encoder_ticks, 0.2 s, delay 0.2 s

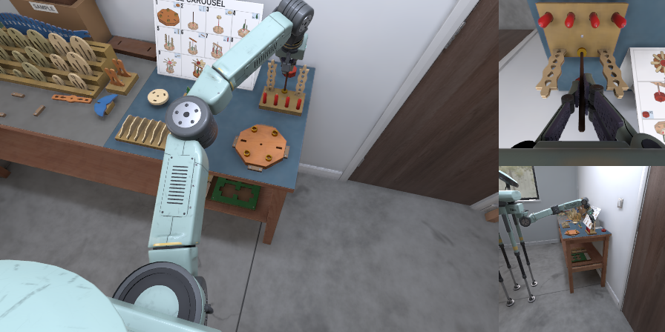R joints -18 104 84 49 96 82 148, 985 -86 985, 42 0 -91, 0 100 0, 6. Torso joints 609. Base. Camera 253 -129 1541, 50 12 -86, 24 -97 0
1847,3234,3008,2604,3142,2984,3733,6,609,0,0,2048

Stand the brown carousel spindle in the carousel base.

1851,3252,3001,2592,3133,3001,3741,0,609,0,0,2048
